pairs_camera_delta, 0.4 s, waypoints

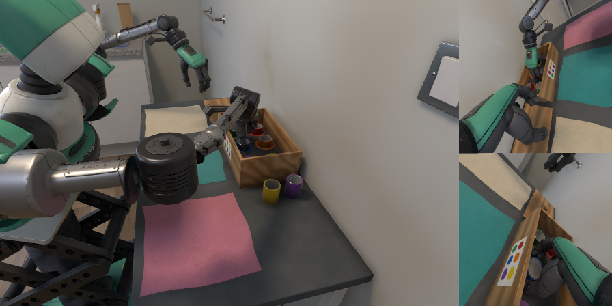R 44 -37 889, 13 82 56, -6 -56 83, 54, tips 15 12 124, 24 81 125, 6 81 125, -10 40 65, -22 39 59. L -122 -240 962, 5 77 63, -80 -35 48, 54, tips 15 -12 124, 24 -81 125, 6 -81 125, -10 -41 66, -21 -40 59. Base. Camera 1312, 2 -82 -56

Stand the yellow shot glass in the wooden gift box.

R: position x=+1 y=-67 z=-56 rotation rx=+0.0 ry=+1.1 rz=+0.2 grip=+3 thumb thumb_x=+0 thumb_y=-2 thumb_z=+0 index index_x=+0 index_y=+2 index_z=+0 middle middle_x=+0 middle_y=+2 middle_z=+0 ring ring_x=+0 ring_y=+0 ring_z=+0 little little_x=+1 little_y=+0 little_z=-1 | L: position x=+0 y=+0 z=+0 grip=+1 thumb thumb_x=+0 thumb_y=+1 thumb_z=+0 index index_x=+0 index_y=+0 index_z=+0 middle middle_x=+0 middle_y=+0 middle_z=+0 ring ring_x=+0 ring_y=+0 ring_z=+0 little little_x=+0 little_y=+0 little_z=-1
